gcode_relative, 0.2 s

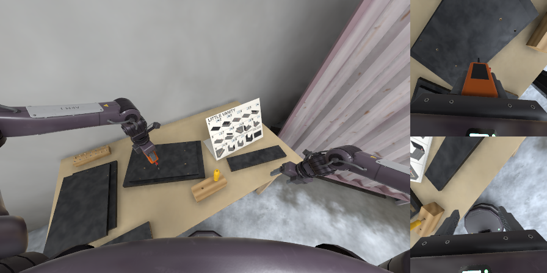R 405 -376 925, 17 25 -95, -33 -89 -30, 80. L 494 264 993, 1 0 -100, -69 -72 0, 42. Base. Head 0 50. Camera 131 -6 1571, 64 0 -77, 0 -100 0

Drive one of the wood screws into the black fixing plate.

T1 G91 G1 X0.3 Y0.6 Z0.1 A0.0 B0.0 C0.0 S80.0
T2 G91 G1 X0.4 Y0.6 Z-0.3 A0.0 B0.0 C0.0 S31.8
M100 (base) 28.2 43.8 2.4
